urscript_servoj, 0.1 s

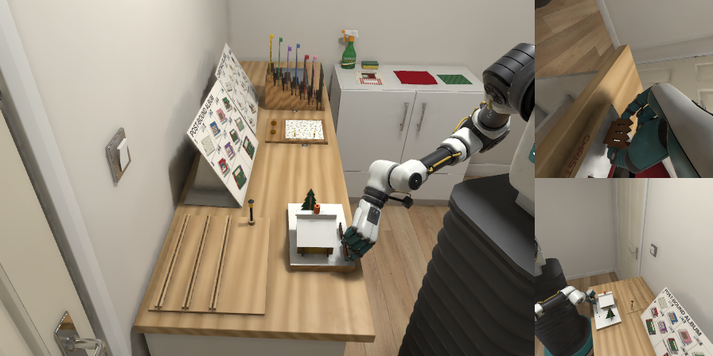R joints -39 33 129 45 -42 -76, 279 -255 49, 53 -16 -84, 25 97 -2, 28, tips 14 17 124, 15 74 125, 7 45 62, -10 42 56, -22 42 51. Torso joints 457. Base. Camera 673 425 810, -20 -79 -57, -97 25 0
servoj([-0.6817, 0.5812, 2.2545, 0.7889, -0.7278, -1.3320])
rq_move(180)
set_thumb([0.014, 0.017, 0.124])
set_index([0.015, 0.074, 0.125])
set_middle([0.007, 0.045, 0.062])
set_ring([-0.010, 0.042, 0.056])
set_little([-0.022, 0.042, 0.051])
set_torso([0.457])
set_base([0.000, 0.000, 0.0000])

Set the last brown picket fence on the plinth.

servoj([-0.6872, 0.5999, 2.2367, 0.8331, -0.6897, -1.3512])
rq_move(221)
set_thumb([0.015, 0.031, 0.122])
set_index([0.016, 0.061, 0.123])
set_little([-0.021, 0.041, 0.051])
set_base([0.000, 0.000, -0.0001])
